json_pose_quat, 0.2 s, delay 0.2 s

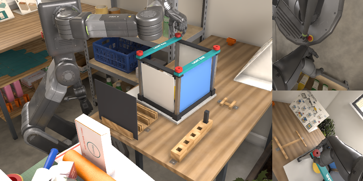R 524 -173 1069, 0 -1 -100, 84 -55 0, 15, tips 13 25 124, 15 67 125, 7 43 64, -9 41 57, -22 41 52. L 56 310 388, 14 72 -68, -8 69 72, 27, tips 15 -17 124, 15 -76 126, 7 -44 74, -10 -40 66, -21 -39 59. Base. Camera -68 -1364 1629, 24 79 -56, 95 -32 -5
{"right": {"position": [0.524, -0.173, 1.069], "rotation": [0.003, 0.880, 0.475, -0.001], "gripper": 0.015, "thumb": [0.013, 0.025, 0.124], "index": [0.015, 0.067, 0.125], "middle": [0.007, 0.043, 0.064], "ring": [-0.009, 0.041, 0.057], "little": [-0.022, 0.041, 0.052]}, "left": {"position": [0.056, 0.310, 0.388], "rotation": [0.079, -0.010, 0.916, 0.393], "gripper": 0.027, "thumb": [0.015, -0.017, 0.124], "index": [0.015, -0.076, 0.126], "middle": [0.007, -0.044, 0.074], "ring": [-0.010, -0.040, 0.066], "little": [-0.021, -0.039, 0.059]}, "base": [0.000, 0.000, 0.000]}

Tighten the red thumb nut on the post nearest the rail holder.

{"right": {"position": [0.524, -0.175, 1.069], "rotation": [0.006, 0.784, 0.621, -0.002], "gripper": 0.018, "thumb": [0.014, 0.023, 0.124], "index": [0.015, 0.070, 0.125], "ring": [-0.009, 0.042, 0.056], "little": [-0.021, 0.041, 0.052]}, "left": {"position": [0.056, 0.309, 0.388], "index": [0.015, -0.075, 0.126], "ring": [-0.010, -0.040, 0.065]}}
